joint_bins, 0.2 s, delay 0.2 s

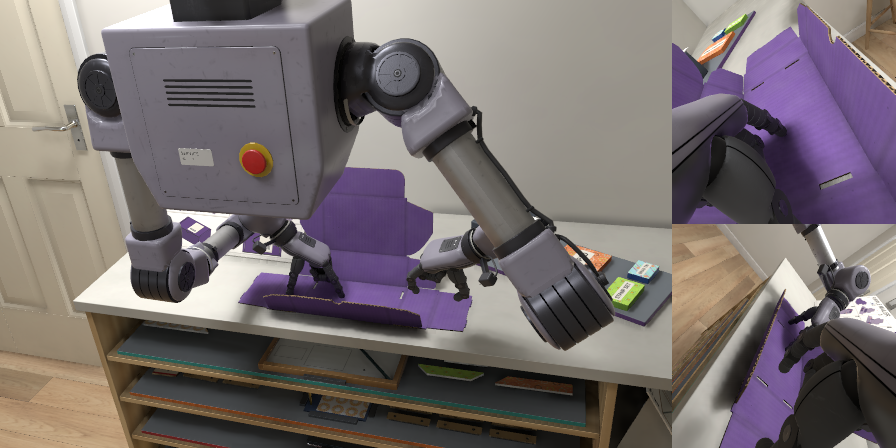R joints -32 39 111 -97 55 80, 259 -216 102, 27 14 -95, 5 99 16, 43, tips 15 7 120, 24 86 121, 5 43 74, -11 40 66, -27 37 59. L joints -6 1 89 -141 80 94, 344 74 12, -2 -1 -100, -16 99 -1, 73, tips 16 14 123, 26 -106 124, 5 -44 74, -11 -40 66, -27 -37 60. Torso joints 635. Base. Camera -794 -419 829, 83 31 -47, 31 -95 -9

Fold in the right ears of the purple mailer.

137 112 104 131 137 103 132 128 128 128 128 128 128 128 128 128 128 128 128 128 128 128 128 128 128 128 128 128 154 128 128 128 128 129 129 128 128 128 128 128 128 128 128 128 128 128 128 128
